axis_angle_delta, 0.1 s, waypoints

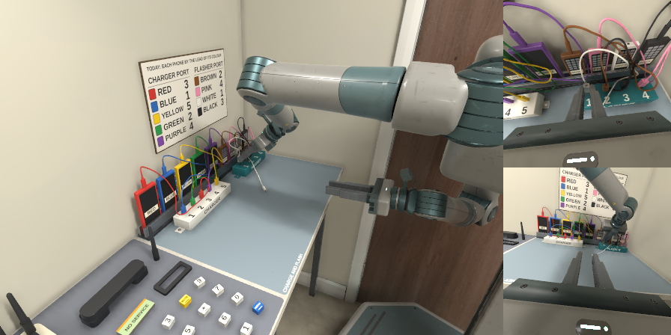R 371 133 113, 96 28 -10, 28 -96 1, 26. L 790 123 72, 67 25 -70, 35 -94 0, 14. Base. Camera 7 815 569, 64 -61 -46, -69 -72 -1

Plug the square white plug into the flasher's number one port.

right position: 0.0 0.1 0.0
left position: 0.0 0.0 -0.7; rotation: -0.74 0.65 -0.16 0.9; gripper: 0.0
base: 0.0 -0.1 -0.1
